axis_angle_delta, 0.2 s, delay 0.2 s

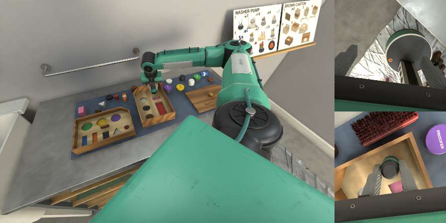R 555 -478 63, 19 -20 -96, -70 -72 1, 30. L 447 306 345, 0 0 -100, 0 -100 0, 110. Base. Head -50 50. Camera 91 -69 567, 42 -48 -77, -76 -64 -1

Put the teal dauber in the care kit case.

right position: -0.1 0.0 -0.2; gripper: 1.9
left rotation: -0.98 -0.03 -0.21 0.1
base: 0.0 0.0 0.0
